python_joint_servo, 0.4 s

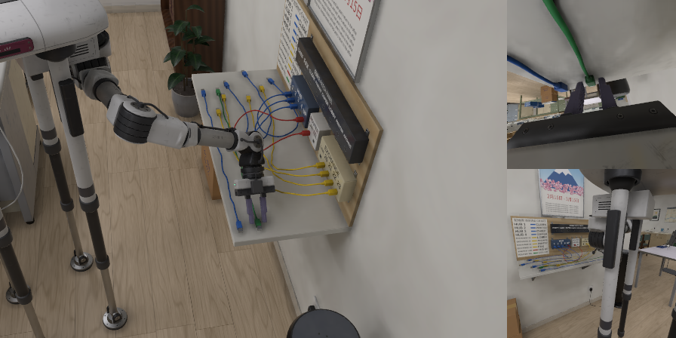R joints 100 102 -116 98 56 -82 121, 471 -571 820, -27 -65 -71, 92 -39 1, 27. Torso joints 597. Base. Camera -211 -1331 1988, 47 55 -69, 81 -58 8
arm.servo_j([1.739, 1.772, -2.018, 1.716, 0.969, -1.432, 2.104])
arm.gripper.move(0.027)
torso.move(0.597)
base.move(0.000, 0.000, 0.000)

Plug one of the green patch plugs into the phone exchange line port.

arm.servo_j([1.738, 1.771, -2.018, 1.716, 0.968, -1.433, 2.105])
arm.gripper.move(0.000)
